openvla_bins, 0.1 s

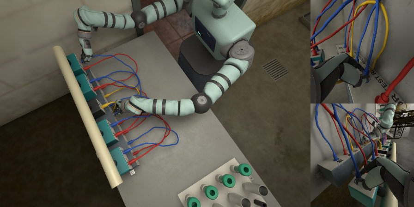R -367 -221 836, -61 47 63, 49 86 -16, 3, tips 15 29 104, 15 50 105, 6 38 52. L -214 48 898, -50 65 57, 49 76 -44, 3, tips 14 -28 104, 13 -49 105, 5 -38 53. Base. Camera 912, -2 -34 -94

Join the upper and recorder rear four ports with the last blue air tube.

128 127 127 128 128 128 0 128 121 132 127 136 133 128 128 128 129 127 128 128 128 128 0 128 130 130 127 126 130 128 128 128 128 128 128
